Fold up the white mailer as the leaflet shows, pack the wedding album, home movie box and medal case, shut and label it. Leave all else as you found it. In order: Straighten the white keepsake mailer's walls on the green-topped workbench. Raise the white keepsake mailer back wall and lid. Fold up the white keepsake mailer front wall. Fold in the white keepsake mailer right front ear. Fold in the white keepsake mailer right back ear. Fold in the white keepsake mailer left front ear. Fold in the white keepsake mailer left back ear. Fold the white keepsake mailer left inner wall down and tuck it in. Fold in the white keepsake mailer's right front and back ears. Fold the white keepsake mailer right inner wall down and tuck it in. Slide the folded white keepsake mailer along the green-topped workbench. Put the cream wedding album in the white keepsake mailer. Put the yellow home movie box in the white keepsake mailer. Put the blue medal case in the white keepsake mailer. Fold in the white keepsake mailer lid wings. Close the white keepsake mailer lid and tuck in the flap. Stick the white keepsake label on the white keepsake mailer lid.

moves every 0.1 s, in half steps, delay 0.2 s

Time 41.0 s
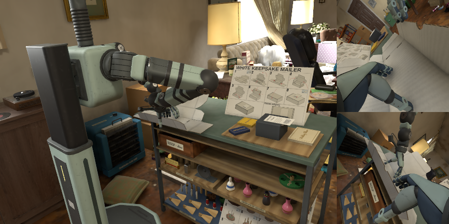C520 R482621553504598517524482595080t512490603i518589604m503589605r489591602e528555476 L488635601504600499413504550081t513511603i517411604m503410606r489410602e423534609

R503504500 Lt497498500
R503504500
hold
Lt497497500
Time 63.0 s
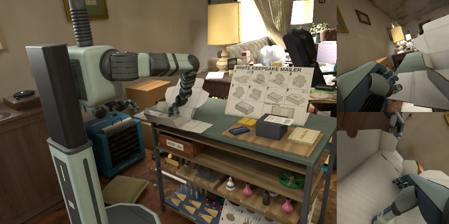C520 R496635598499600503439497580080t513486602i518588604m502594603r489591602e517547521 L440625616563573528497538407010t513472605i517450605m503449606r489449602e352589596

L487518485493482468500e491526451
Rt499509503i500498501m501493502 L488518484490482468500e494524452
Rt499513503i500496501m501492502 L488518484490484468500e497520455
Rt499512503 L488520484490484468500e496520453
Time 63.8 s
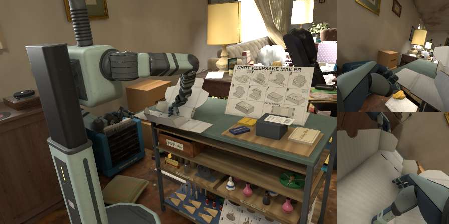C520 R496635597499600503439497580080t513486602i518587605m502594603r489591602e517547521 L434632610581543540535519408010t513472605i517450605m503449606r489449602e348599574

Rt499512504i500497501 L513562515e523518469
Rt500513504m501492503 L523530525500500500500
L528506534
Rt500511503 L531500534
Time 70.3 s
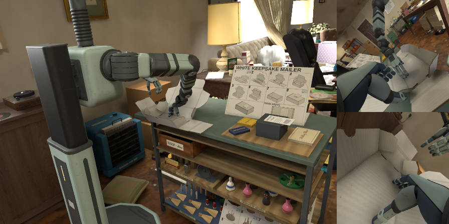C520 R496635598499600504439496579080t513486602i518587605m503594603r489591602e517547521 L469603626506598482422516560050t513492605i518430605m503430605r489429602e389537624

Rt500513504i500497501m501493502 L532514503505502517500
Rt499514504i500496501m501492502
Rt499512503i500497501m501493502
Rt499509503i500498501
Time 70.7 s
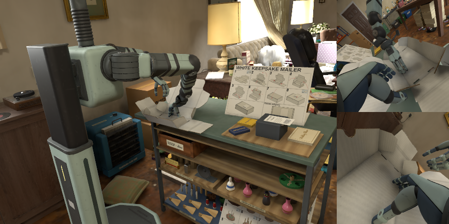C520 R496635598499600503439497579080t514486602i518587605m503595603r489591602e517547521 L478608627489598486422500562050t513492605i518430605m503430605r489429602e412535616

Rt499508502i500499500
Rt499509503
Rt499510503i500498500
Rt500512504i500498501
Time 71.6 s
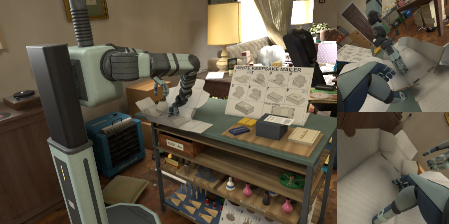C520 R496635598499600503439497580080t513486602i518587605m503595603r489591602e517547521 L477607627489598486422500562050t513492605i518430605m503430605r489429602e412535616

Rm501494502 L507540493496500504500t500495500i500505500m500505501r500505500
Rt500507502i500499500 L510558491494500505500i500505500m500505500r500505500e551552467
Rt500508503 L513562491493500507500t500496500i500505500m500505500r500505500e556560458
Rt500509503i500498501m501493502 L512546492494500505500t500496500i500505500m500506500r500505500e542548463
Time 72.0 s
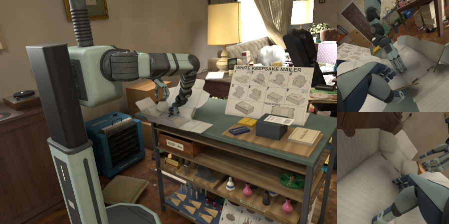C520 R496635598499600503439497580080t513486602i518588605m503594603r489591602e517547521 L478613627488598484422500562042t513489605i518434605m503433606r489433602e415538615

Ri500499501 L507520493496500504500t500496500i500505500m500505500r500505500
Rt499507502m500494502 L506504495497500503500t500496500i500505500m500505500r500505500
L504500496497500503500t500496500i500505500m500505500r500505500
Rt499511504i500497501m501493503 L504500496497500503500t500495500i500505500m500505500r500505500
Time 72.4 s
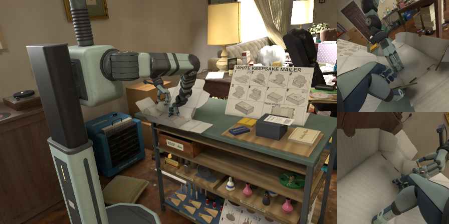C520 R496635598499600503439497579080t513486602i518588605m503594603r489591602e517547521 L480620625484597480422500562032t513484605i518440605m503440605r489439602e423547608

Rt500515504i500496501m501492502 L504500496496500504500t500495500i500505500m500506500r500505500
Rt500515504i500495501 L506500495t500495500i500505500m500506500r500505500
Rt500512504i500496501 L504502496497500503500t499494500i500505500m500506500r500505500
Rt499509504i500498501m501493503 L504500496496498501500t499494500i500505500m500506500r500505500
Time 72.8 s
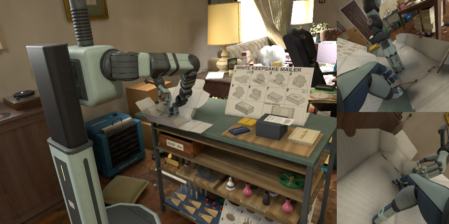C520 R496635597499600504439497579080t513487602i518587605m503595603r489591602e517547521 L481620624482596478422500562022t513480605i518445605m503445606r489445602e426550605

Rt500507503i500499501 L506500495494498503500t500494500i500505500m500506500r500505500
Rt500506502i500499500m501494502 L504500496t500493500i500505500m500506500r500505500
L504502496497500503500t500499500i500505500m500506500r500505500
Rt500506502i500501500 L504500496497500503500i500506500r500505500
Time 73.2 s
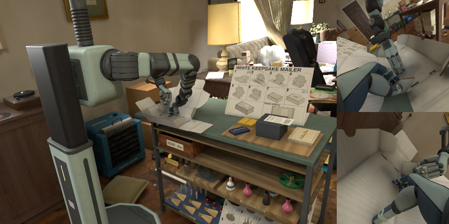C520 R496635597499600504439497579080t513487602i518587605m503595604r489591602e517547521 L482620623480595475421500562008t513473605i518452605m503454606r489452602e427553603

Rt500508503i500501500 Lt500491497i500503498m500502498r500506500
Rt500511503i500499500m501493502 L499500499t502480493i499508496m500503497
Ri500498501 Lt503472487i499511493m501506495
Li499513493m501507495r501506497
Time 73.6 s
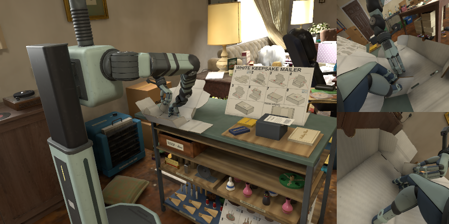C520 R496635598499600504439497579080t513486602i518587605m503594603r489591602e517547521 L483620623479594473421500562000t512470604i518458605m503458605r489458603e428555602

Rt499507503i500499500m501494502 Lt503475488i498514493m501508496r502507497
Rt499506502i500499500
Rt499505502
Rt500505502i500501500
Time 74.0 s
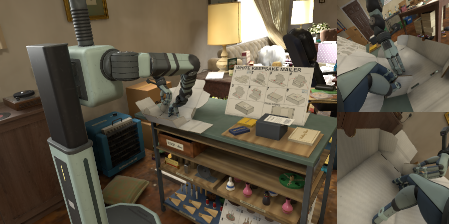C520 R496635597499600504439497579080t513487602i518588605m503595603r489591602e517547521 L483621623479594473422500562000t513467604i518457604m504458604r489459603e428555602

hold
L493500493499500501500
Rt500509503i500498501 L484502482497500503500e492472518
Rt500514504i500495502m501492503 L479504476494500505500e487468525
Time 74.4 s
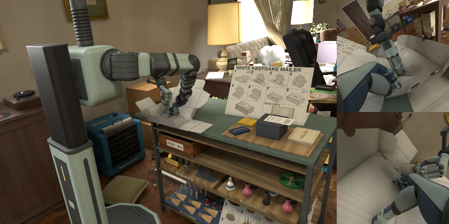C520 R496635598499600503439497579080t513486602i518588605m503595603r489591602e517547521 L483620623479594473422500562000t513468604i519458604m504458605r490459603e428555602

L479508476494500505500e482480522
Rt500511503i500497501 L480512478494500505500
Rt499509503i500499500m500493502 L480516478494500505500
Rt499508503 L481520479494500505500
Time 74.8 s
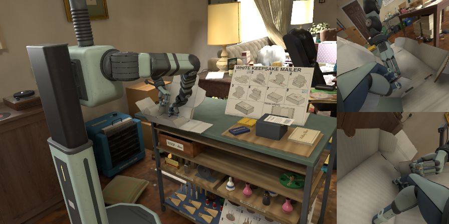C520 R496635598499600503439497579080t513487602i518586605m503595604r489591602e517547521 L479621619477593471422500562000t513468604i519458604m504459604r490459603e425549606

L481524479
Rt500507502i500501500m501494502 L484522482506498497500
Rt500506502 L487516488515498489500
L489512491521500484500t504474488m500506498r501506497
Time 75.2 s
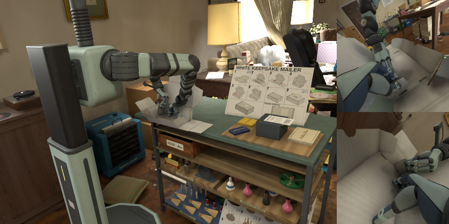C520 R496635597499600504439496579080t513486602i517586605m502594604r490590603e517547521 L476624615476592470422500562000t512468604i519458604m504459604r490460602e422548609

Rt500509503i500499500m501493502 L491508492525500483500
Rt500511503i500498501 L493506495525500483500
L496506496524500481500
Rt500509503i500499501 L496504496525500480500e448508520
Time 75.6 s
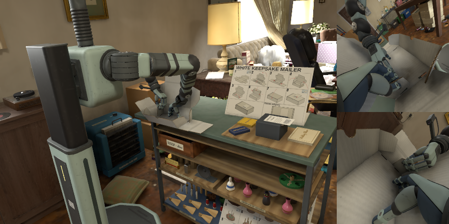C520 R496635597499600504439497579080t513486602i517587605m502594603r490590603e517547521 L475624614488598485422500562000t513468604i519458604m505458605r490459603e408544618

Rt500508502m501494502 L497504497525500480500
Rt500510503i500498501m501493502 L499504499515498487500t504475488m499507496r502508496
L500502500506498495500
Rt500512504i501497501
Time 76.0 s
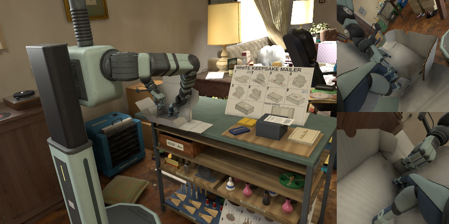C520 R496635597499600504439497579080t512486602i517587605m502595603r491590603e517547521 L475625614502600503422499563000t513468604i520458604m505458605r489459603e397544622

Rm502492502
hold
Rt500510503i500498501m502493502
R501502477t500507502i500501500m501495501r499502499
R498462464494502503500t501499499i500508496m501501498r499506497
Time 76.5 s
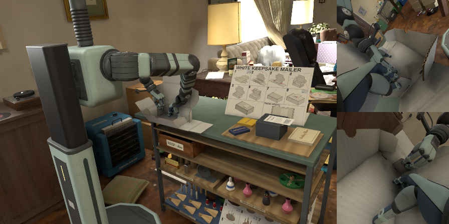C520 R496635597499600504439497579080t512487602i517587605m502595603r491590603e517547521 L475625614504600506422500562000t513468604i520458604m502458605r491459603e395544622

R497426460495510507500t502488494i501512494m501507496r500508494
R499406460495518510500t501485492i501513492m500511494r500511493e536450444
R501422459492524512500r500507495e529464445
R506446465492530515500t499495497m500504497r500505497
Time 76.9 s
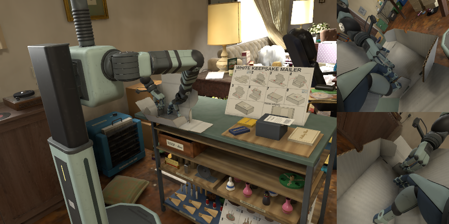C520 R496630593498600501440498580080t512490603i517591603m503593603r490594601e521540516 L476625615504600506422500562000t514468604i520458604m502459605r491460602e395544622

R512462471491532516500t500498499
R514468474491532516500
R511474474489532515500
R511476474489530515500
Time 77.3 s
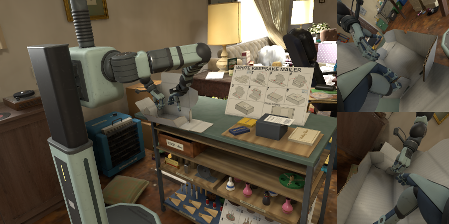C520 R497615585487599497460498592080t512477596i518602596m503603597r490603594e526534504 L475625614504600506421500562000t514468604i520458604m502459605r491461602e394544623

R513478475492530515500
R511480477492532515500
R511490479495532518500
R512500487500530521500 Lt503474487i497514492r500505496
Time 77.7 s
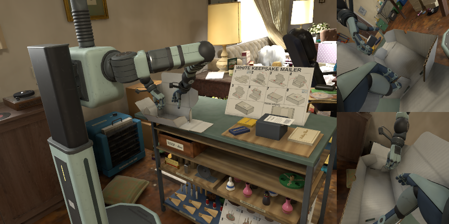C520 R500609579475597494482501598080t513476596i518602596m503603597r490603594e529532496 L475625614504600506422500562000t514468604i520458604m502459605r491461602e394544623

R512506489504530523500
R513506491507530523500
R512506489507530523500 L499500499
R510506491506530524500 Lt503475488i500515493r500503498
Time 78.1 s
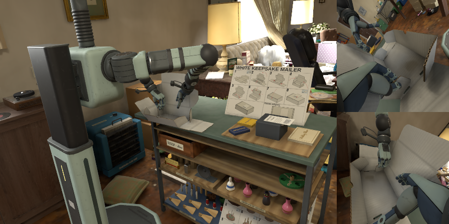C520 R502608577462592500502502600080t513476596i518602596m503603597r490603594e530534488 L475625614504600506422500562000t514468604i518457604m502459605r490461601e394544623

R510506491504530523500
R510506491506530522500
R510506491507530523500
R510506491507530523500
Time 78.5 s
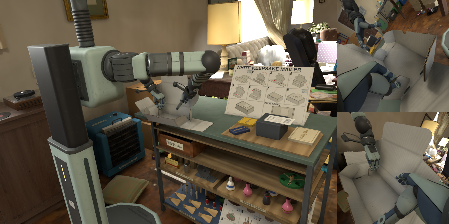C520 R505609575447583515527500596080t513476596i518602596m503603597r490603594e531540480 L475625614504600506422500562000t513467604i516456605m502459605r489462601e394544623

R510506491507530523500
R510506491504530523500e493528471
R509506489504530523500e492528473
R509508489507532523500e493520477 Lt503476488m502507496r501502499
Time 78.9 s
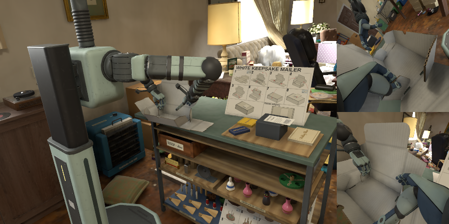C520 R507610574439572532548502588080t513476596i518602596m503603597r490603594e530544473 L475625614504600506422500562000t513467604i516456605m502459605r489462600e394544623

R509506489507532523500e494518481
R508506491504530523500
R506504495503520516500 Lt502476488m500505497
R501500499503508506500
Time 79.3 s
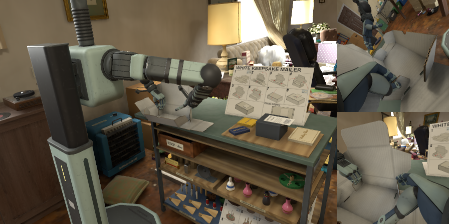C520 R509612572436561548564507576080t513476596i518602596m503603597r490603594e528549467 L475625614504600506422500562000t513467604i516456605m504459605r489462601e395544622

R499498499501502501500
hold
hold
Li500516492r501501500
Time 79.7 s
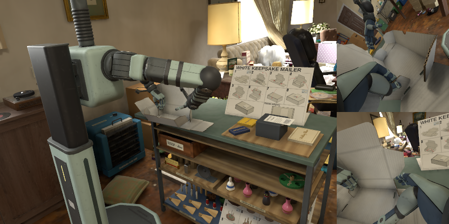C520 R511612572437554556572512568080t513476596i518602596m503603597r490603594e528550465 L475625614504600506422500562000t513467604i516457605m505459605r490462601e395544622

hold
R496498498
hold
hold
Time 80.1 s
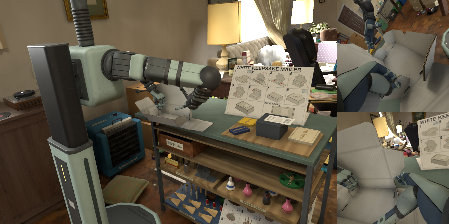C520 R511612571437554557572512568080t513476596i518602596m503603597r490603594e528550465 L475625614504600506421500562000t514467604i518457605m505459605r490461601e395544622

R508512515500496500500
R517526528500492500500
R517536528
R510538520501496499500
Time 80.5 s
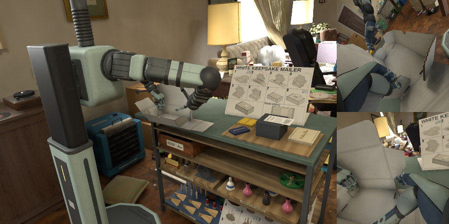C520 R511613572437554556571512569080t513476596i518602596m503603597r490603594e528551467 L475625614504600506421500562000t514467604i518457605m505458605r490461601e395544622

R494524508
R480508499
R475500499499500499500
R474500501
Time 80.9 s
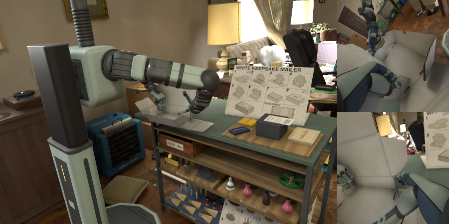C520 R513620577435553554569512572080t513476596i518602596m503603597r490603594e528554473 L475625614504600506422500562000t514467604i518457605m505459605r490461601e395544622

R481498503
hold
R497500500i499498501
hold
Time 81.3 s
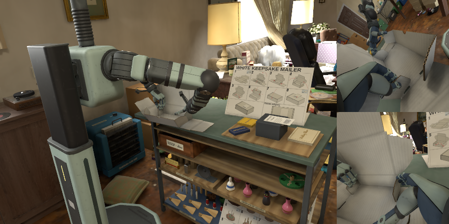C520 R509620577435554554569512572080t513476596i518604595m503603597r490603594e528555474 L475625614504600506422500562000t514467604i518457605m505458605r490461601e395544622

R497500500
R496500501492498491500i499497502
R496500501484496485500
R494498503480496480500
R494500503480496480500e505484520
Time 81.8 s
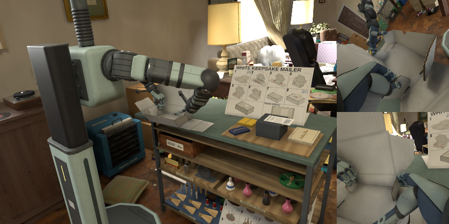C520 R509620577437559551569511572080t513476596i518603595m503603597r490603594e528554474 L475625614504600506421500562000t514467604i518457605m505458605r490461601e395544622

R493500501480496480500i499496502
R493504501480496480500
R496512501487496488500
R496520498
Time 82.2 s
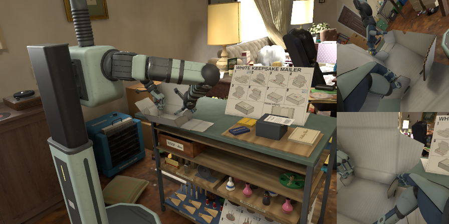C520 R509620577445572543569511571080t513476596i518603596m503603597r490603594e529550477 L475625614504600506422500562000t514467604i518457605m505458605r490461601e395544622

R497520497
Ri496495502
Ri499499500
R497498500
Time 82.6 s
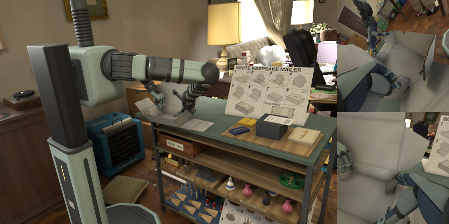C520 R508623577448577538569511572080t513476596i517600597m503603597r490603594e529550480 L475625614504600506422500562000t514467604i518457605m505459605r490461601e395544622

Ri501501500
R497502500
R497508500i502501500 Lt500476489r500501499
R497512500
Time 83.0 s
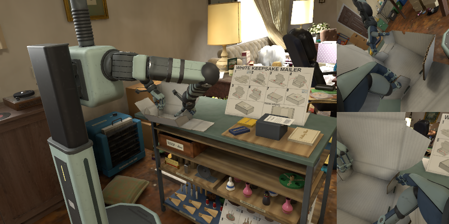C520 R508623577448577537569512572080t513476596i516601597m503603597r490603594e529550480 L475625614504600506421500562000t514467604i518457605m505459605r490461601e395544622

R497510500
Ri502500500
R496502498
Ri502500500
